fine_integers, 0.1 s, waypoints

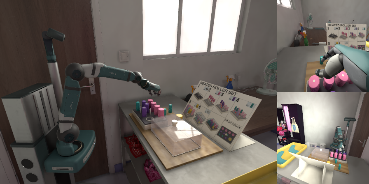R 556 354 173, 7 60 -80, 99 -12 -1, 20, tips 15 23 124, 15 71 125, 7 43 74. Base. Camera 501 -704 550, -6 95 -32, 100 5 -2
55635,35427,17338,-19680,-17487,-6529,1960,1460,2275,12392,1506,7147,12528,661,4323,7361,0,0,0

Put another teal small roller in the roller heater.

58741,35939,16060,-19862,-17412,-6651,1923,1473,2257,12394,1497,7079,12520,574,4376,7406,-31,3,-1
